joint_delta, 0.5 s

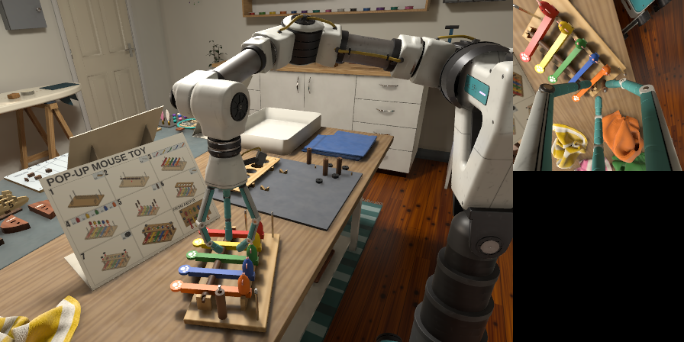R joints 105 1 -107 74 -75 76 140, 514 166 180, 3 1 -100, -34 94 0, 33, tips 0 -23 200, 19 12 199, -19 11 200. Torso joints 338. Base. Camera 313 690 612, 23 -87 -44, -97 -23 -4

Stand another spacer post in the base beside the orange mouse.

R542716464755468470529501t500500500i500500500m500500500 T497 B500500500
